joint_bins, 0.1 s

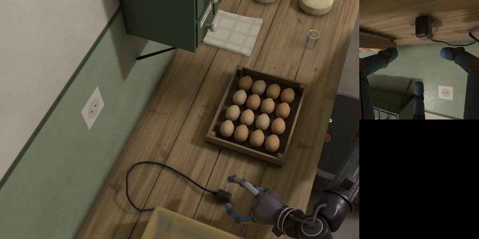R joints -75 189 192 -62 -96 35, 465 712 87, 82 -33 -46, 54 70 46, 74, tips 0 -45 146, 39 23 147, -39 23 147. Torso joints 521. Camera 406 1142 1139, 24 -47 -85, -92 -38 -4

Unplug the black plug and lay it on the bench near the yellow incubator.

123 123 123 120 128 127 135 128 128 128 128 128 128 128 128 128 126
